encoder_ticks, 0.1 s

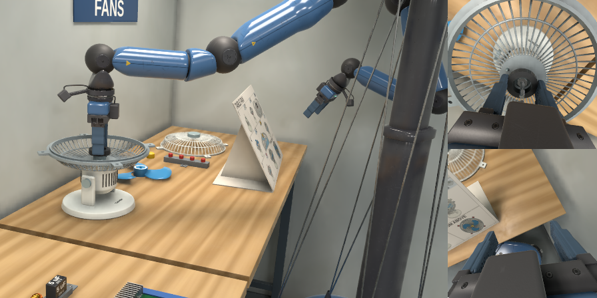R joints -14 -35 143 0 -75 -1, 335 -151 1026, 54 14 -83, 25 -97 0, 94. L joints 66 51 41 0 -92 165, 338 783 1014, 0 0 -100, -77 64 0, 49. Torso joints 799. Base. Camera -727 1434 1376, 67 -69 -27, -70 -71 8
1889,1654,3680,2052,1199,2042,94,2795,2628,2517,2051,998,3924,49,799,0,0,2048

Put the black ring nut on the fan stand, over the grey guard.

1888,1654,3680,2051,1200,2043,94,2795,2630,2499,2051,1016,3924,37,799,0,0,2048
